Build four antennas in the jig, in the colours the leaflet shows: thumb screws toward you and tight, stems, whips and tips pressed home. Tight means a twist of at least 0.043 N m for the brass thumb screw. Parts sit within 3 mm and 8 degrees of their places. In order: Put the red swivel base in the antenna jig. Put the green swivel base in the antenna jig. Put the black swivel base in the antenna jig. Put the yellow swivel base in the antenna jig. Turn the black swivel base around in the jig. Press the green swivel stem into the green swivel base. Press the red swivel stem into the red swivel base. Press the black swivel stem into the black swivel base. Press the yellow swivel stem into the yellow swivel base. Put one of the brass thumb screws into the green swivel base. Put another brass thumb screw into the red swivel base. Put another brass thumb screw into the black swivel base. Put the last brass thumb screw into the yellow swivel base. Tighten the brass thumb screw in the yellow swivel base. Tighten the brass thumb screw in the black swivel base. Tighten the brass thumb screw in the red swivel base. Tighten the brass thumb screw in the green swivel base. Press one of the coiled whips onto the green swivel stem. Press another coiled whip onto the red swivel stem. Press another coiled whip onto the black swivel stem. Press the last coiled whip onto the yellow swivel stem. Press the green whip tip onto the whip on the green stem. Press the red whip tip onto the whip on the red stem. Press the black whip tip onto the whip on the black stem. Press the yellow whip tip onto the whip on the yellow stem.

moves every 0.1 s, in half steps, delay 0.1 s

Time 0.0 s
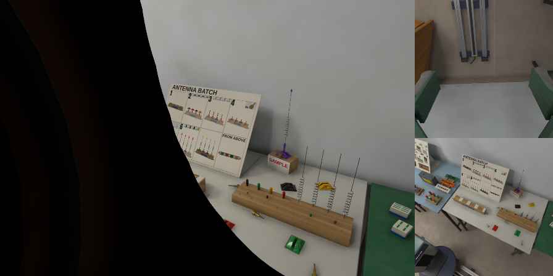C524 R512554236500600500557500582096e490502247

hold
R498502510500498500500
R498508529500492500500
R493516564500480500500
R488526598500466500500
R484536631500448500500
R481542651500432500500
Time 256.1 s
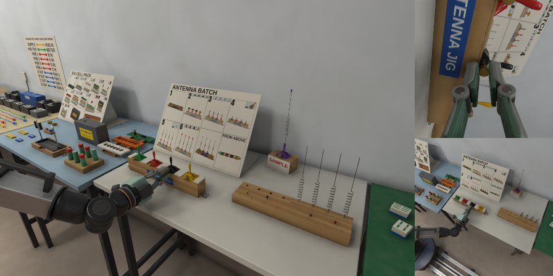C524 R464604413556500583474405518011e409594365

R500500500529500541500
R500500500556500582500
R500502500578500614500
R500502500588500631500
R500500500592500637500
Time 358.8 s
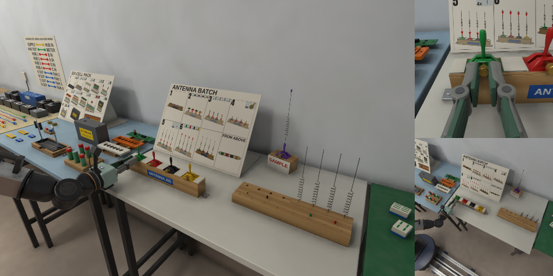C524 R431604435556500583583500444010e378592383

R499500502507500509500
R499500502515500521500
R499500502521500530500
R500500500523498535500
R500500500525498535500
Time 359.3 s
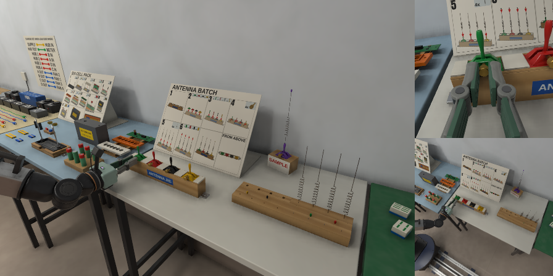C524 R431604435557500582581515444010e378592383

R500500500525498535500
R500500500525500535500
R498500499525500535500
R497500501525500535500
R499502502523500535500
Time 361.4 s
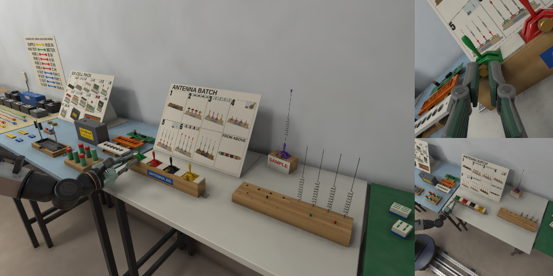C524 R431604435556500583561568459010e378592383

hold
hold
hold
R500500500500500500500
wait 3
R500500500500500500513
hold
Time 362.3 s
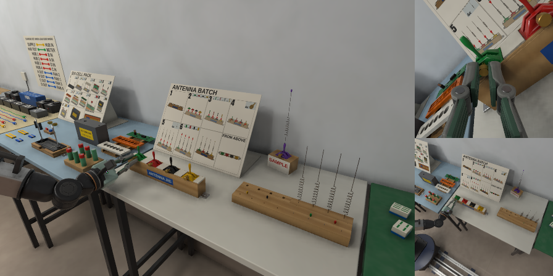C524 R431604435556499583559570460010e378592383

hold
hold
hold
hold
R500502500475500466500
R501502498450500431500
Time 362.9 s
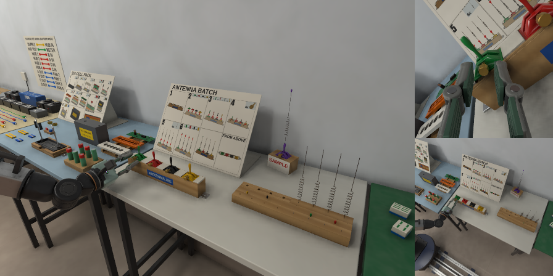C524 R431604435556499583559570460023e378592383

R503502499430500399500
R503502499426500392500
R503500499442500417500
R500500500466500450485
hold
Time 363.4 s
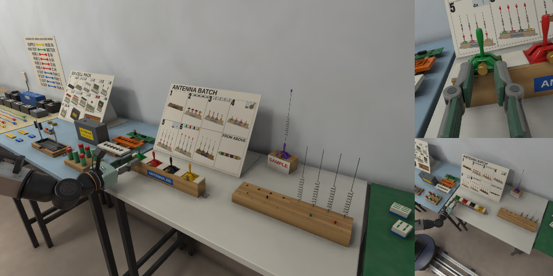C524 R431604435556500583582508444023e378591383

hold
hold
hold
hold
hold
R501500498500500500497
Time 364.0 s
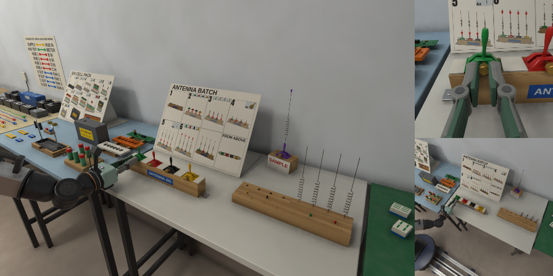C524 R431604435556500583583501444011e378592383

hold
hold
R500500500500500500513
hold
hold
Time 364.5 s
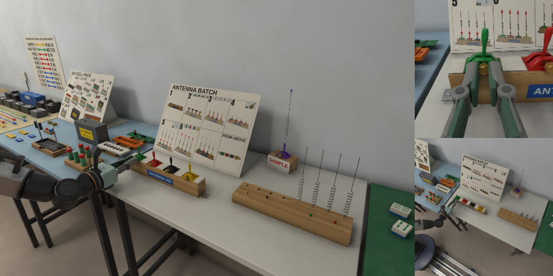C524 R431604435556500583583501444011e378592383

hold
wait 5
R494500489
R486498480
R482482474
R484464474
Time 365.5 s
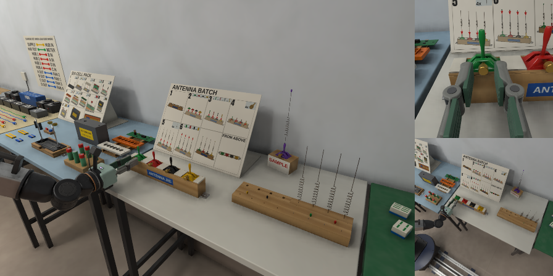C524 R431604434556500583583501444024e378591382

R491436486
R499416497
R504418506
R507432509
R505464509
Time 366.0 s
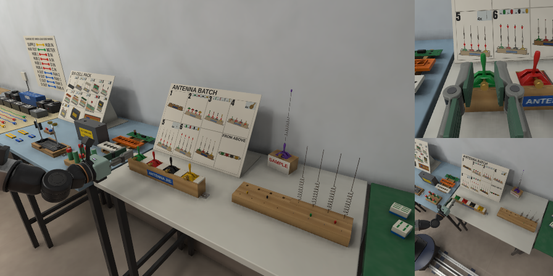C524 R429593431556501583583501444023e375582380

R502490505
hold
hold
R500502500
hold
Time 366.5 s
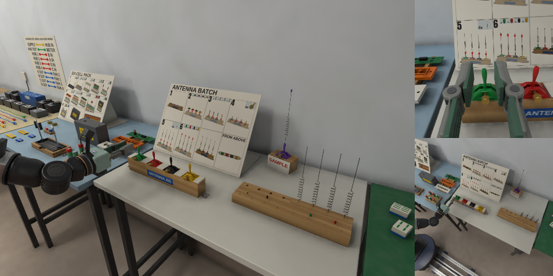C524 R430589432556500583583501444023e375578380

hold
B503500500
B512500500
B526500500
B540500500
B551500499
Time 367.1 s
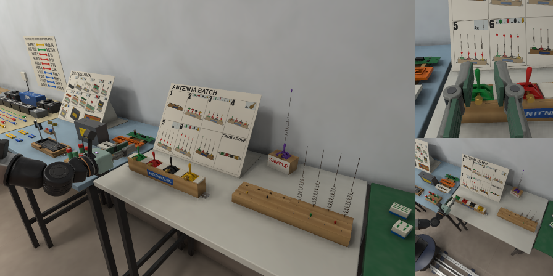C524 R433589430556500583583501444023e379579378

B559499499
B564499500
B566500500
B564500500
B559500499
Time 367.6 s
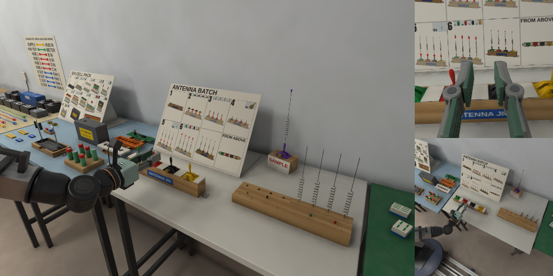C524 R459589412556500583583501444023e404578361

B550500499
B539500500
B526500500
B512500500
R499500502
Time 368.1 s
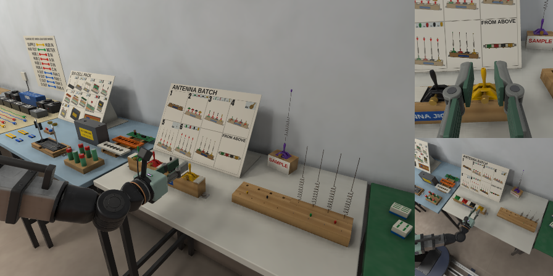C524 R480589398556500583583501444023e425579346

hold
hold
hold
hold
R503484499500500500510
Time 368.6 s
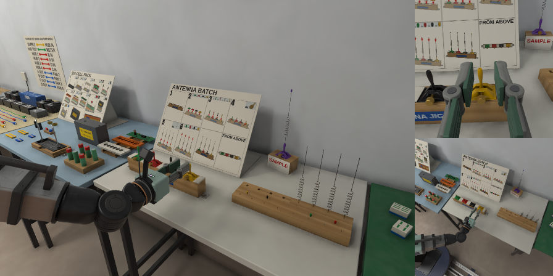C524 R479589398557500582582501443023e425579347

R510470495
R532458484497500501500
R561462470497500503500
R595478453494500504500
R621500442494500504500
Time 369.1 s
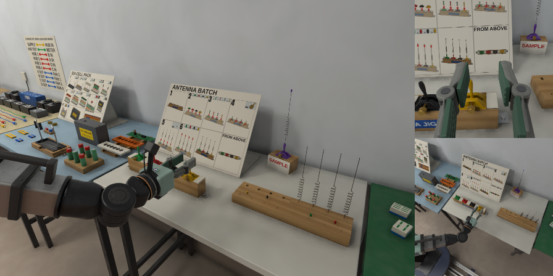C524 R485583396557502582582501443033e428574345

R638520433492500505500
R643536431492500505500
R643544429489500506500
R643550431489500506500
R644552434488500508500
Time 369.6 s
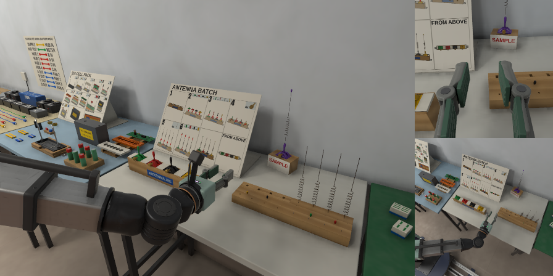C524 R513589382556509582583500444033e458576334

R646554439488500508500
R650554447489500506500
R650554455489500506500
R645548475492500505500
R634540496492500503500
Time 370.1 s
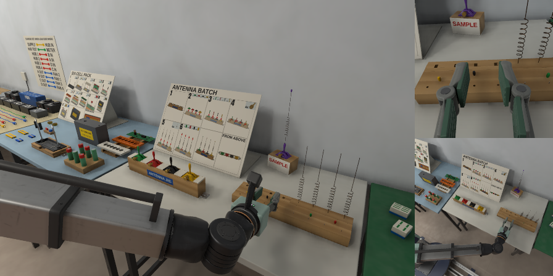C524 R542599372555518582583500444033e487582326

R603526516495502502500
R572516526
R538506523497502501500
hold
hold
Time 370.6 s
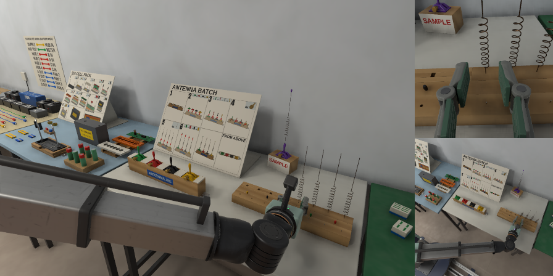C524 R556603375555521581583500444033e501584329

hold
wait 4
R509502510500500500492
R515502521
R521502530
R522502532
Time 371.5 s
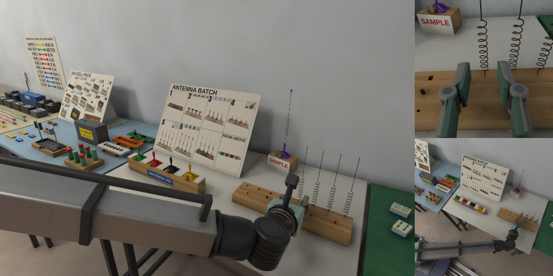C524 R558603377555521581583500444026e503584331

R520500531
R519500529
R514500520
hold
hold
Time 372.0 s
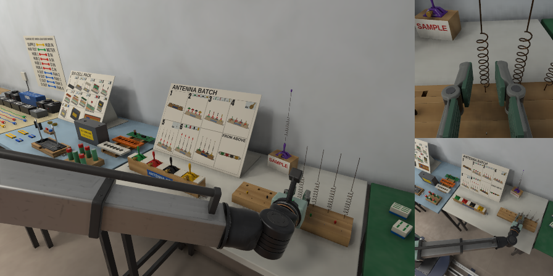C524 R561603382555521581583500444025e506584335

hold
R500500500502498501474
hold
hold
R500500500500500500500
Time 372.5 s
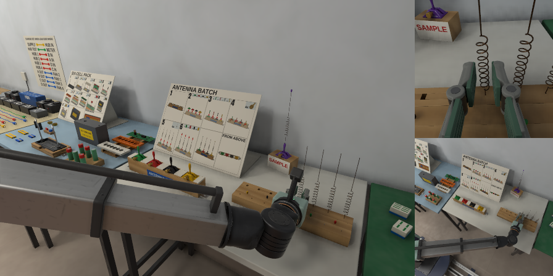C524 R561603383555520581583500444010e506585335

hold
hold
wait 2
R500484500
R500468500
R500446500
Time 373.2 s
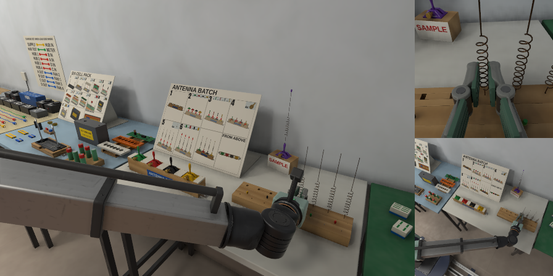C524 R561603383555520581583500444009e506584335

R495434502500498500500
R473422513500496500500
R444420528500492500500
R408420544500486500500
R379428558500482500500
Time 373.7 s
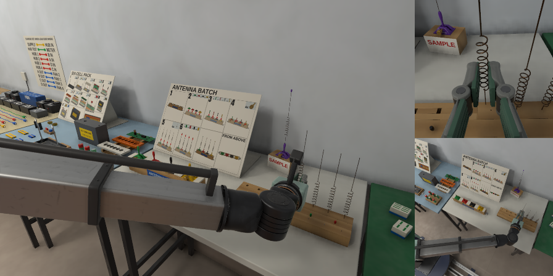C524 R557589385553521582584500446009e501570337

R358438567500476500500
R349448574500474500500
R344456575499472502500
R342462576499470502500
R340466575500468500500
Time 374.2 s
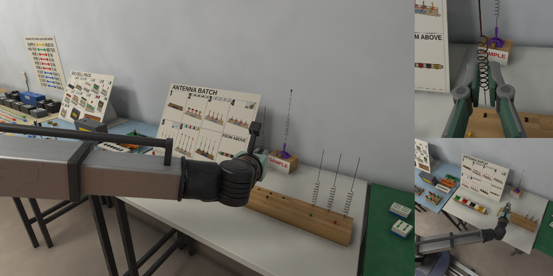C524 R530578398539521589591500460009e481561345

R340468575500466500500
R340470575500464500500
R340472575500464500500
R340476575500464500500
R338478574500466500500
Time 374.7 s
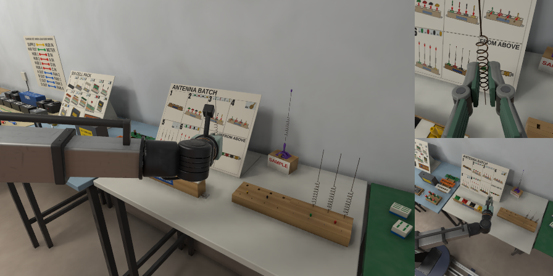C524 R499572413519522596598500481009e462555354

R338480574502466501500
R338482574502466501500
R338486574502468501500
R338490574502470501500
R338498574503472499500
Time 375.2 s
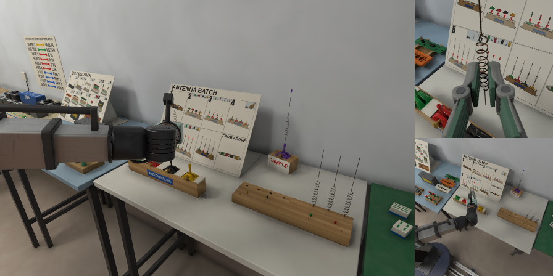C524 R468568427498521598600500502009e444552365

R343506574503476499500
R361524566502480501500
R385538554502484501500
R424546535502488501500
R459546518
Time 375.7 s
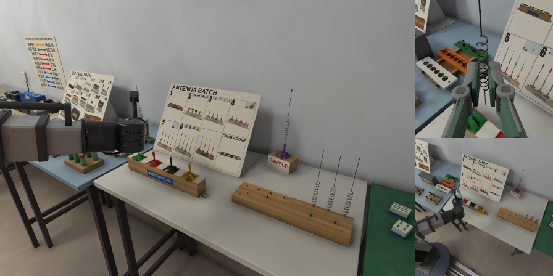C524 R440571440484520597599500516009e426556375

R483534506
hold
hold
hold
hold
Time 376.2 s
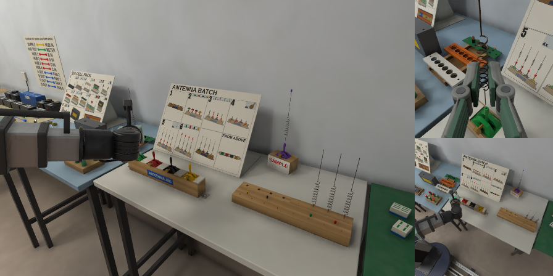C524 R437577442482519596598500519009e425560376

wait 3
R500502500
R502506501498500499500
R502512501
R502514501
R500516500
R500516500
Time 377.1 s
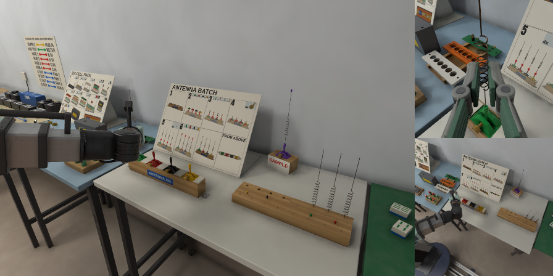C524 R437578442482520596598500519009e426561376

R500516500
R500516500
R500516500
R500514500
R500514500
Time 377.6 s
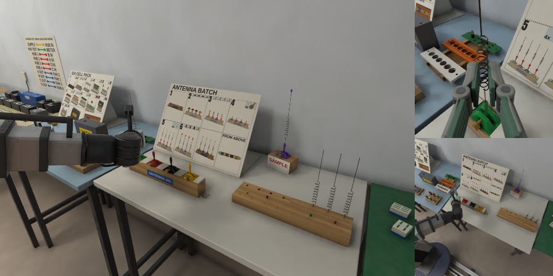C524 R437581442482520596598500519009e426563376

R499518502
hold
hold
R501514503
R501510503
